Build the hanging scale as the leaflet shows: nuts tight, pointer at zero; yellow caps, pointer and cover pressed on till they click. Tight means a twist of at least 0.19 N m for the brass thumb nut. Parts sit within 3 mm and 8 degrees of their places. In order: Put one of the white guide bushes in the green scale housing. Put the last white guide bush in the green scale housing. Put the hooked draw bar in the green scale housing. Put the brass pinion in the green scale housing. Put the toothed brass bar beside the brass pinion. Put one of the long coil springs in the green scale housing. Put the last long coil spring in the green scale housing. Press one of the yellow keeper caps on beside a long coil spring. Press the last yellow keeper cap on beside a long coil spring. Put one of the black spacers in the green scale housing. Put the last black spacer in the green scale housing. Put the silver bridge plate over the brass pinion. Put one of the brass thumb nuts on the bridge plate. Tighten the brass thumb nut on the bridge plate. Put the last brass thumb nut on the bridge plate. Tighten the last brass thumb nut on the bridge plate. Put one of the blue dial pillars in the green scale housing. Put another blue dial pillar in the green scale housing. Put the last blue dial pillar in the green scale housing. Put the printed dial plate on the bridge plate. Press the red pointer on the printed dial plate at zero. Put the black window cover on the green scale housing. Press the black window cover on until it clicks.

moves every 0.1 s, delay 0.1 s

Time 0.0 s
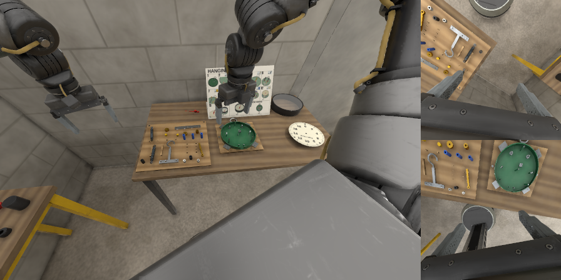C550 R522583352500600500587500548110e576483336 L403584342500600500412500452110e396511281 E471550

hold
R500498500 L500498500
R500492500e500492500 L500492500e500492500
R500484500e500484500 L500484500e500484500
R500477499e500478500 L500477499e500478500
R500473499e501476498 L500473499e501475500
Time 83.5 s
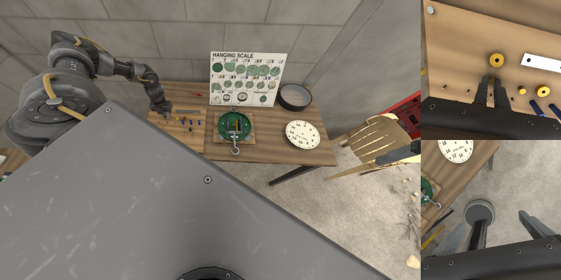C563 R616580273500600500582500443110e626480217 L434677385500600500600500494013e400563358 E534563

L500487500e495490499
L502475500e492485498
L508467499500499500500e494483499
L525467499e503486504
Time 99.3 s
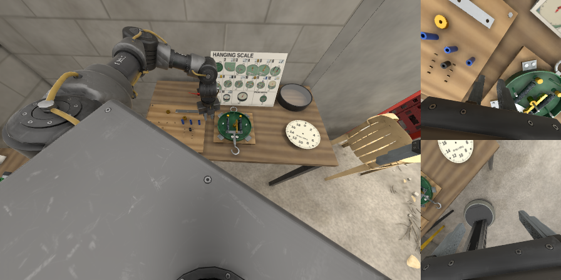C563 R616580273500600500582500443110e626480217 L496663371500600500595500531026e442566371 E534563

L447505479499491500500
L457513483500493500500e463502489
L471520488500495501500
L486519495
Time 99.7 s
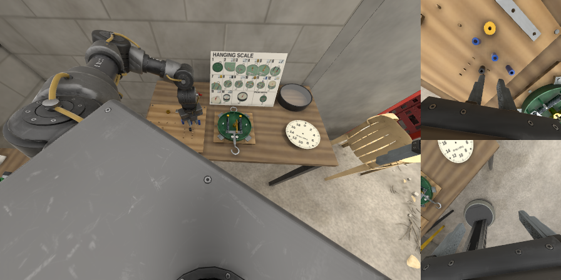C563 R616579273500600500582500443110e626480217 L476665364501600500591499542026e422567368 E534563

L495513498
L500505500
hold
hold
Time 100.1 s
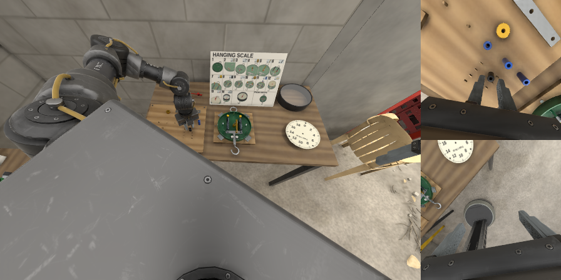C563 R616580273500600500582500443110e626480217 L472671362500600500590500544026e420569366 E534563

hold
hold
L501505500
L501511500
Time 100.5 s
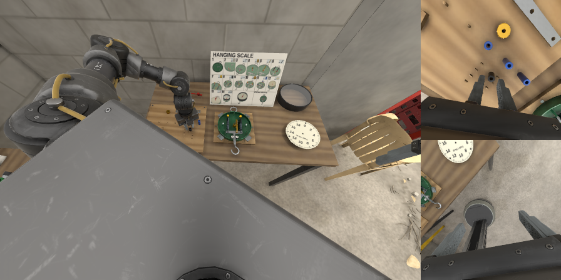C563 R616580273500600500582500443110e626480217 L472671362500600500590500544026e420569366 E534563

L500513500
L499512500
L499507500
L500503500
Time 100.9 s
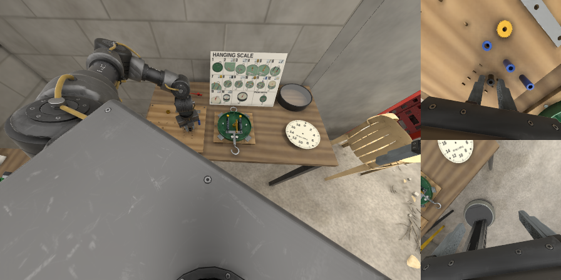C563 R616580273500600500582500443110e626480217 L472675362500600500590500544026e421572366 E534563

hold
L500500499500500500474
hold
hold
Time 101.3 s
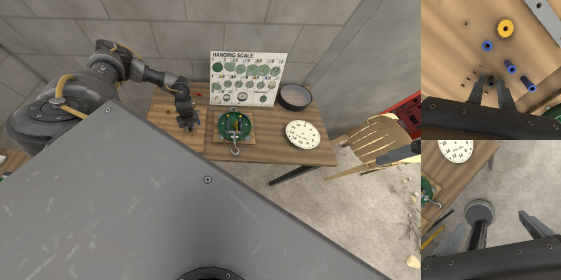C563 R616580273500600500582500443110e626480217 L472676362500600500590500544020e421572366 E534563

L500500500
hold
hold
L500494500
L500487500
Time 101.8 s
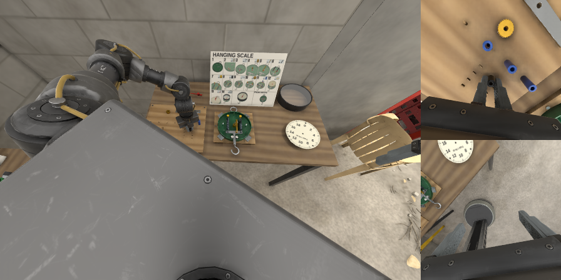C563 R616580273500600500582500443110e626480217 L472676362500600500590500544015e421572366 E534563

L501477501
L504470500500499500500
L517466501500495500500
L532468502500492500500
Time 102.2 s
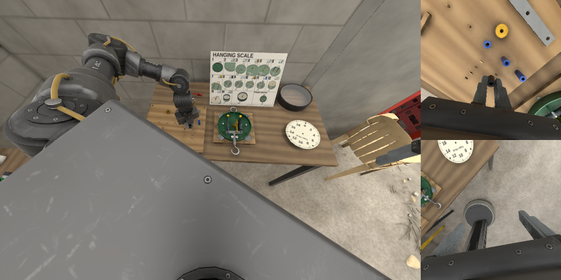C563 R616580273500600500582500443110e626480217 L473666362500600500589500545015e420568366 E534563

L546478503500489500500e543493513
L554491503499488500500e552498512
L557499503500487500500e557502509
L557500503500486500500e559499506
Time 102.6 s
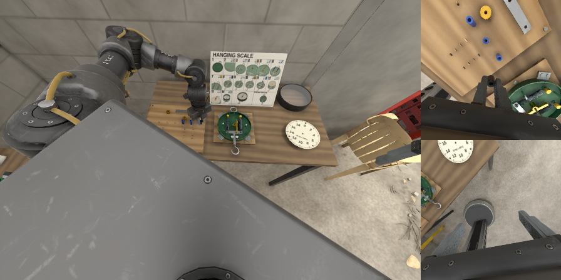C563 R616580273500600500582500443110e626480217 L491659363500600500581500559015e434565371 E534563

L556499503500486500500e558497503
L555499503500487500500e556499499
L555500503501487500500e554503495
L557500503501486499500e553503492
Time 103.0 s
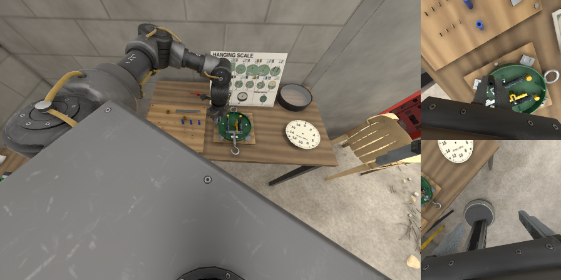C563 R616580273500600500582500443110e626480217 L514659364500600500568501573015e457564372 E534563

L557500503500486499500
L556500503500486500500
L555500503501487500500
L553501503501487500500
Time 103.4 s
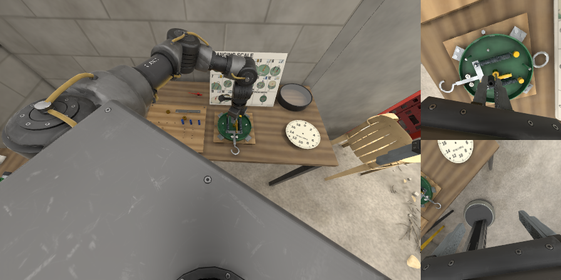C563 R616579273500600500582500443110e626480217 L537659366499600499553501585015e479566368 E534563

L545506502501489499500
L533511502501492499500
L517512501
L506508501500498500500
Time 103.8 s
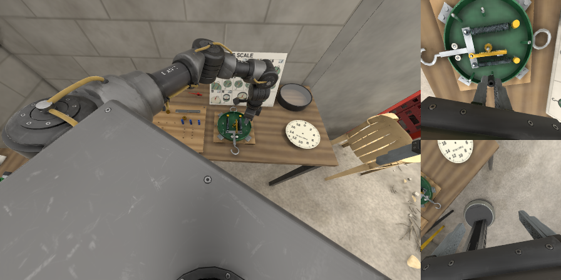C563 R616580273500600500582500443110e625480217 L553662367500600500540500591015e497568359 E534563

L500504501
L499502501500500500500
L499501500
hold
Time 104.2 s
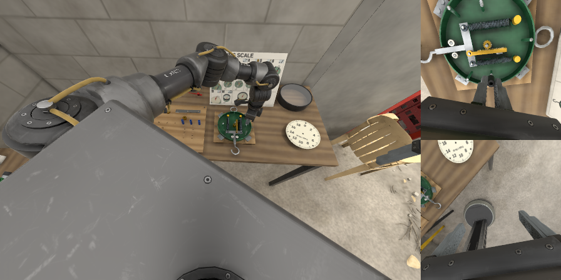C563 R616579273500600500582500443110e626480217 L554663367500600500540500592015e500569356 E534563

hold
L500502500
L500503501
L500504500
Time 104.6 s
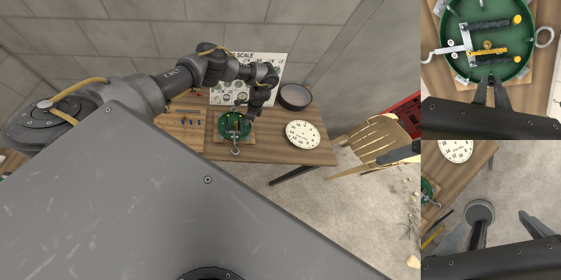C563 R616579273500600500582500443110e626480217 L554664367500600500540500592015e500570357 E534563

L501504500
L501504500
L500503500
L500502500
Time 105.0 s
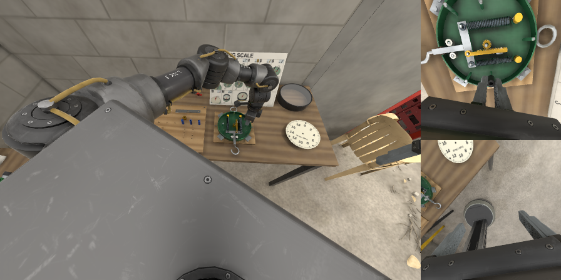C563 R616579273500600500582500443110e626480217 L554665367500600500540500592015e501571356 E534563

hold
L500500500
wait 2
L500505500
L500511500
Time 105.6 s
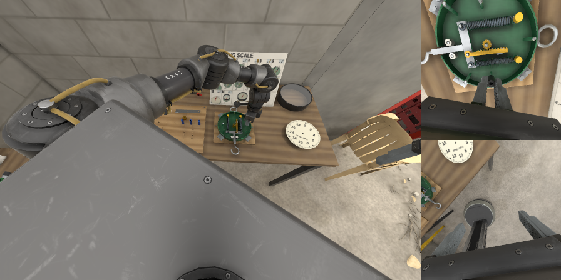C563 R616579273500600500582500443110e626480217 L554666367500600500540500592015e501571356 E534563

L500516500
L500517500
L499515499
L500510500
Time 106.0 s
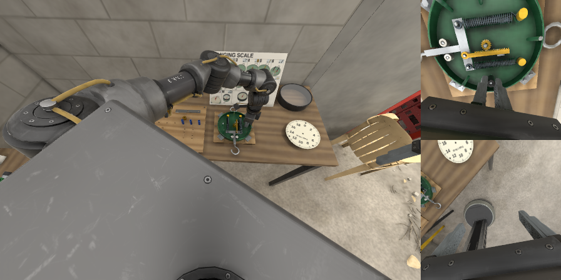C563 R616579273500600500582500443110e626480217 L554671367500600500540500592015e503575353 E534563

hold
L500502500
hold
hold
L499500500500500500510
